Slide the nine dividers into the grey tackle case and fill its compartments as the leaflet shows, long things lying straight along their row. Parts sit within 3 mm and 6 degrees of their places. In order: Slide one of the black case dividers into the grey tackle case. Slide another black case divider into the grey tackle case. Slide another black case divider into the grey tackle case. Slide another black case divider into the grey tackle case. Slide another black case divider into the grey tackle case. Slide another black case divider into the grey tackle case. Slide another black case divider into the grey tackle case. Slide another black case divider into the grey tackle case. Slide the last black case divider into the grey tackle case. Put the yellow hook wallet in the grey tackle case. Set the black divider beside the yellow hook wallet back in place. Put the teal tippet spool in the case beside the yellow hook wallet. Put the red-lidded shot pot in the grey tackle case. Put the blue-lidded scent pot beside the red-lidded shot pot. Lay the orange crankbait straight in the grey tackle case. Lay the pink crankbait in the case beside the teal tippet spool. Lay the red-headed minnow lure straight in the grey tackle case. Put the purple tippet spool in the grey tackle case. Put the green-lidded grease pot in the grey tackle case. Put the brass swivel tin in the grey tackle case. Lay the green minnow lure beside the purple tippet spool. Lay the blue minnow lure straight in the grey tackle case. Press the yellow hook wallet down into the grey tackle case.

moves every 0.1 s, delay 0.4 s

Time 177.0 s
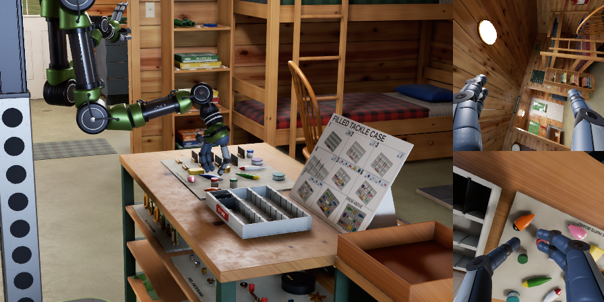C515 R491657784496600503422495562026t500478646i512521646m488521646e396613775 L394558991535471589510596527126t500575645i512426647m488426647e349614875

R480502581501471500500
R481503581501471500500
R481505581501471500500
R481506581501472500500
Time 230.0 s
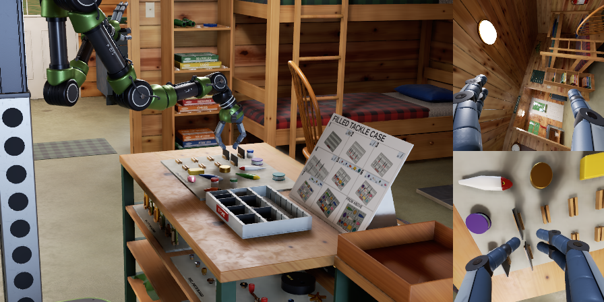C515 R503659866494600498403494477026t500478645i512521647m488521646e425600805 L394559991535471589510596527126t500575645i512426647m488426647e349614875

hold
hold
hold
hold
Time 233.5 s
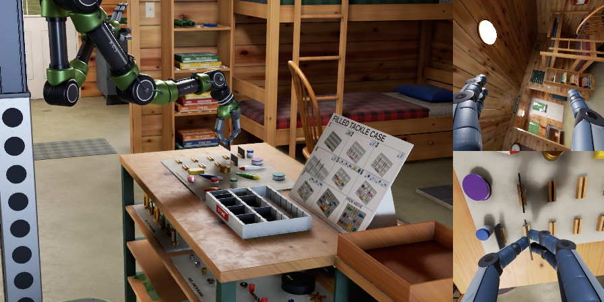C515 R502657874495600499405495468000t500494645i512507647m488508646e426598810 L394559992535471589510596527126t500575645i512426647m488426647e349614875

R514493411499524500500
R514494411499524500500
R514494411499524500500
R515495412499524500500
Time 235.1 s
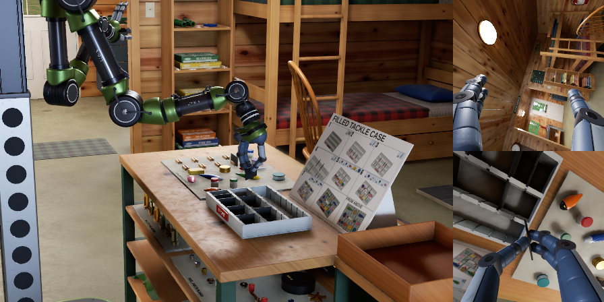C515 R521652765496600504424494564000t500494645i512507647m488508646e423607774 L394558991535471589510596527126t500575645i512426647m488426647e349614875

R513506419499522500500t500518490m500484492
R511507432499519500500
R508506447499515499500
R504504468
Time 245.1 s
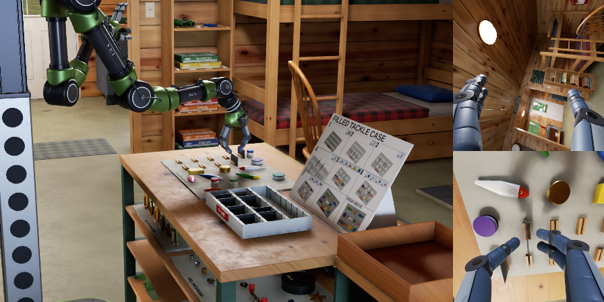C515 R508661858495600498408495462027t500477645i512521647m488521647e426602801 L394559991535471589510596527126t500575645i512426647m488426647e349614875

R500508500t500504500i500494500m500495500
Rt500504500i500494500m500495500
Rt500504500i500494500m500495500
Rt500504500i500494500m500495500
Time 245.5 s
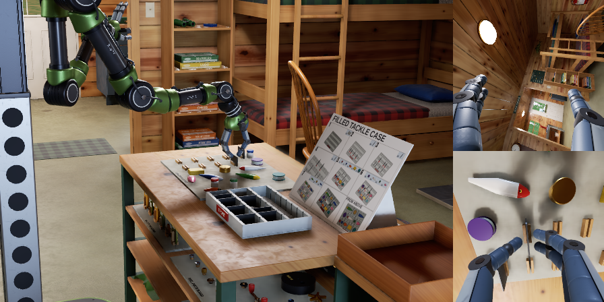C515 R509665859495600498407494463016t500482645i512515647m488515647e426601801 L394559991535471589510596527126t500575645i512426647m488426647e349614875

Rt500504501m500495500
R500497499t500505500
R500493499t500504498i500495498m500497498
R499488499t500511493i500489494m500491495
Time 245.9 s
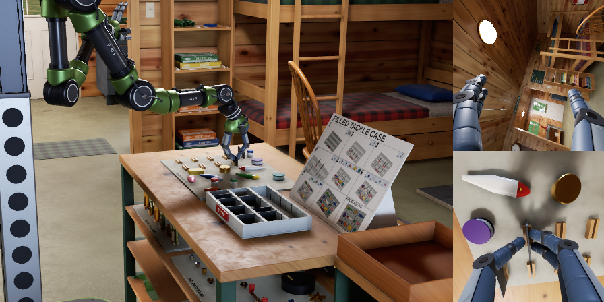C515 R509668859495600498407494464005t500487645i512509647m488510647e427601802 L394559991535471589510596527126t500575645i512426647m488426647e349614875

R499483499t500518490i500483491m500485492
R499477499t500519490i500483491
R500473497501501500500m500485493
R502475488501505500500
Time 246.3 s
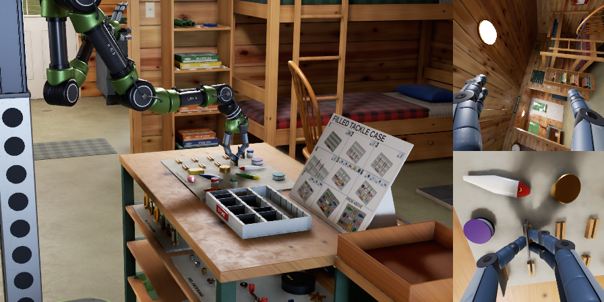C515 R509667859495600498407495464000t500490646i512507648m488507647e427601802 L394559991535471589510596527126t500575645i512426647m488426647e349614875

R505480474500510500500
R509485455500517500500
R514488440500523500500
R517489428500528500500
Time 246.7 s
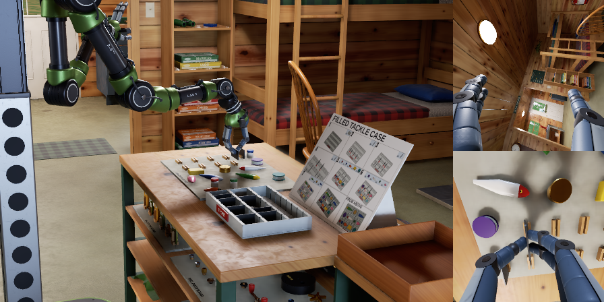C515 R509661859495600498407495464000t500491644i512505646m488506646e426601801 L394559991535471589510596527126t500575645i512426647m488426647e349614875

R518490421500530500500
R518491419499531500500
R518493418499532500500
R519494418499532500500
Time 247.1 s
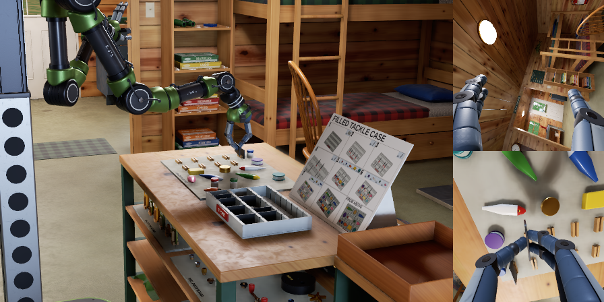C515 R511656850495600499403495476000t500491644i512505646m488506646e425603797 L394559992535471589510596527126t500575645i512426647m488426647e349614875

R519496418499532500500
R519497418500532500500
R518499418500532500500
R518501418499532500500
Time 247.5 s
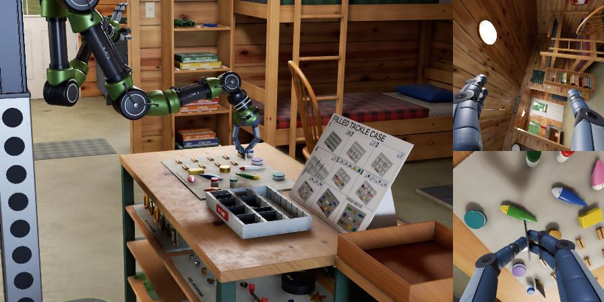C515 R517652823495600501401495513000t500491644i512505646m488506646e424605789 L394558991535471589510596527126t500575645i512426647m488426647e349614875

R518502418499532500500
R518504419499532500500
R518505419499532500500
R518507421499531500500
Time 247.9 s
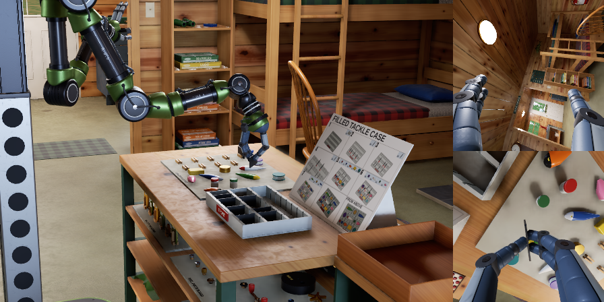C515 R524651796496600503412494547000t500491644i512505646m488506646e427605782 L394559991535471589510596527126t500575645i512426647m488426647e349614875

R517508425499530500500
R514509436499525500500
R510509450499519500500
R506506469499512499500
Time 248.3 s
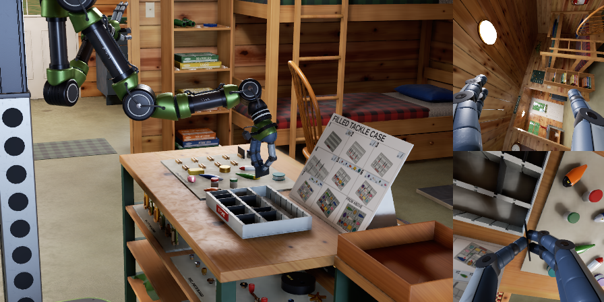C515 R530653770496600505434494575000t500491644i512505646m488506646e434602776 L394558991535471589510596527126t500575645i512426647m488426647e349614875

hold
hold
hold
hold
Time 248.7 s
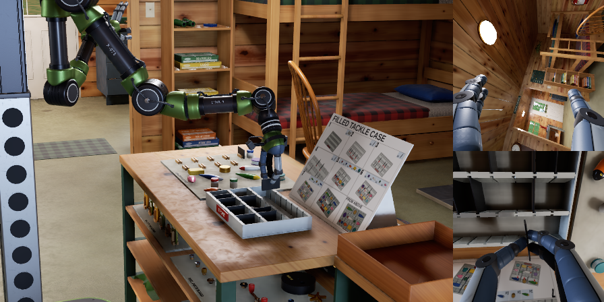C515 R535656748497600505459494591000t500491644i512505646m488506646e443596769 L394558991535471589510596527126t500575645i512426647m488426647e349614875

hold
hold
hold
R498499501
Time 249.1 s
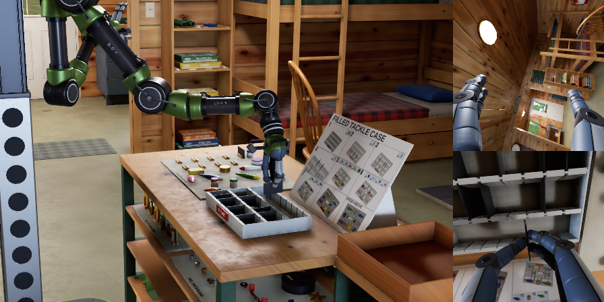C515 R536657744498600505464495593000t500491644i512505646m488506646e444595767 L394558991535471589510596527126t500575645i512426647m488426647e349614875

hold
hold
hold
hold
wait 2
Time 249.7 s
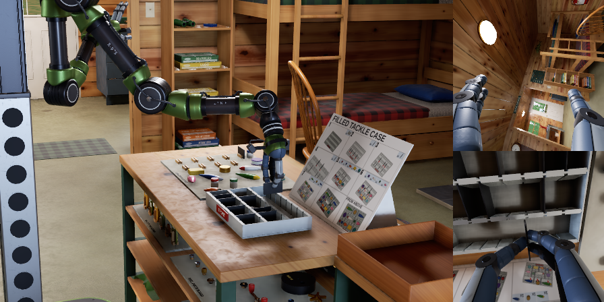C515 R536657745498600504464495593000t500491644i512505646m488506646e444595767 L394558991535471589510596527126t500575645i512426647m488426647e349614875

hold
R499500500501501501500
R499501501503502502500
R498503501504502502500
R498504501
R499504500
R499504500
R499504500
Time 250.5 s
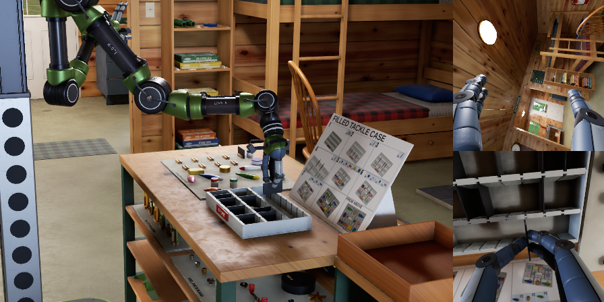C515 R536657745498600505465494593000t500491644i512505646m488506646e445595767 L394558991535471589510596527126t500575645i512426647m488426647e349614875

R499504500
R499503500
R499503500
R499503500
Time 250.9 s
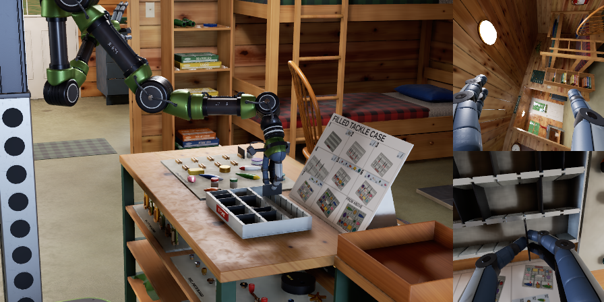C515 R535659745497600508466491594000t500491644i512505646m488506646e446594767 L394558991535471589510596527126t500575645i512426647m488426647e349614875

R499505500
R499505500
R499506500
R499506500
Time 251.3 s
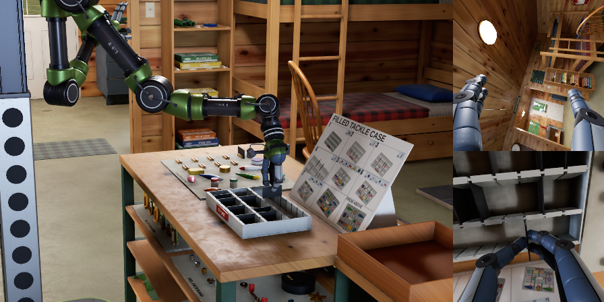C515 R535660745496600508466491594000t500491644i512505646m488506646e446594767 L394558991535471589510596527126t500575645i512426647m488426647e349614875

R499506500
R499506500
R499506500
R499506500
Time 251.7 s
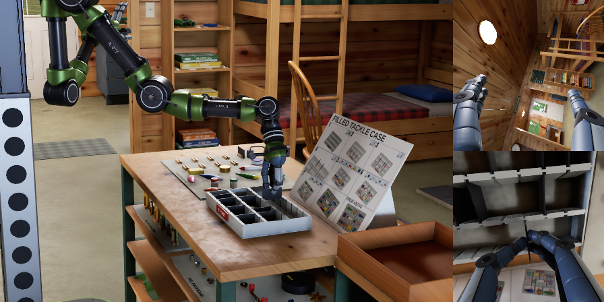C515 R535662745496600508466491594000t500491644i512505646m488506646e446594767 L394558991535471589510596527126t500575645i512426647m488426647e349614875

R498506500
R498506500
R499506500
R499506500
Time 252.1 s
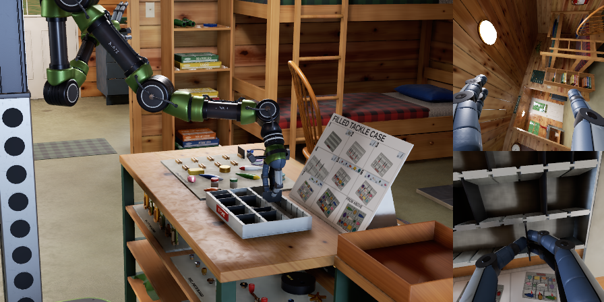C515 R536664745497600508466491594000t500491644i512505646m488506646e447594767 L394558991535471589510596527126t500575645i512426647m488426647e349614875

R499506500
Rt500517491i500483491
R499502500
hold
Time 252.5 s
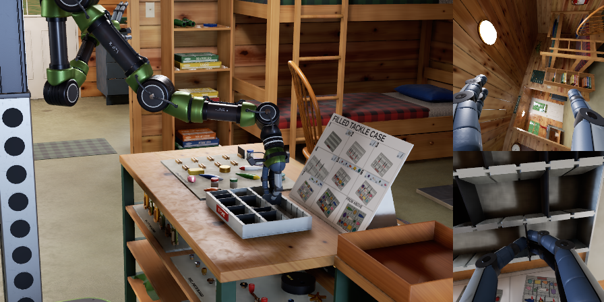C515 R535667745496600508466491594000t500491644i512505646m488506646e447593767 L394558991535471589510596527126t500575645i512426647m488426647e349614875

hold
hold
R499500500t500513494i500487494m500489495
Rt500504498i500495498m500496498
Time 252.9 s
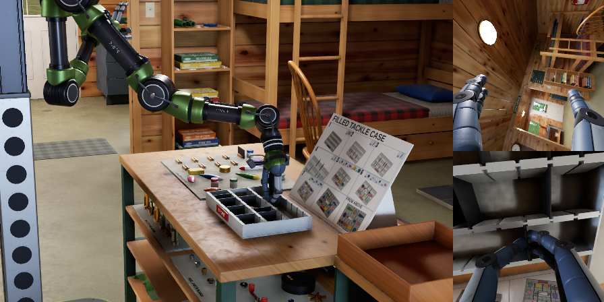C515 R535668745496600508466491594000t500491644i512505646m488506646e447593766 L394558991535471589510596527126t500575645i512426647m488426647e349614875

Rt500499500i500501500m500501500
R499498500t500498500i500502500m500502500
R499494500t500497500i500503500m500503500
R499489500t500496500i500504500m500504500
R498482500t500488500i500514500m500513500
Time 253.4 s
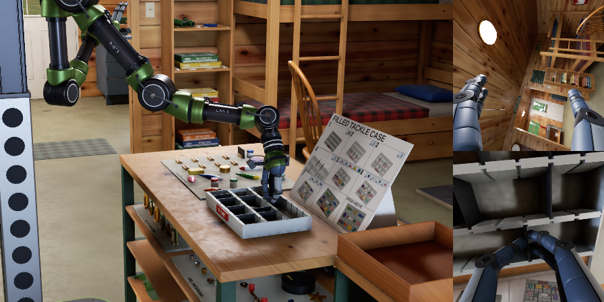C515 R535669745496600508466491594000t500490644i512505647m488506646e447593766 L394558991535471589510596527126t500575645i512426647m488426647e349614875

R498477502t500491501
R496477513500496500500
R495480527500491500500
R492483548500484500500
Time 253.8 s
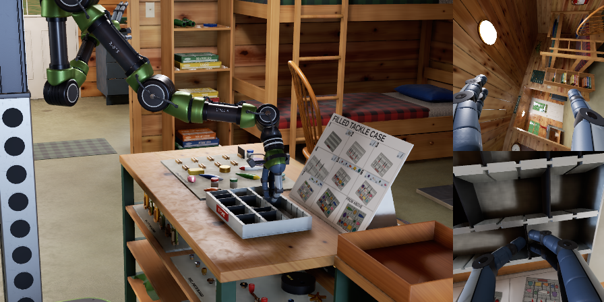C515 R536667745497600508466491594007t500486645i512509647m488510646e447593767 L394558991535471589510596527126t500575645i512426647m488426647e349614875

R490483564500479500500
R488483578499475500500
R486483584499473500500
R486484588500471499500
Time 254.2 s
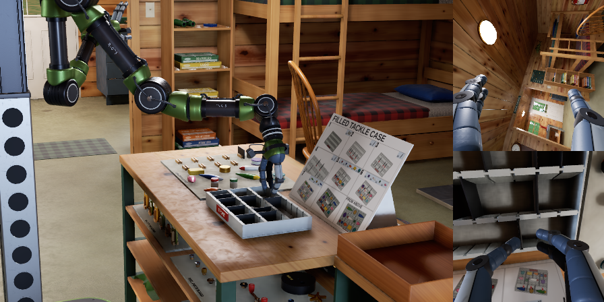C515 R535660750496600508461491592026t500478645i512521647m488521646e444595768 L394558991535471589510596527126t500575645i512426647m488426647e349614875

R486485588500471499500
R486487588500471500500
R486488588500471500500
R486490588501471500500
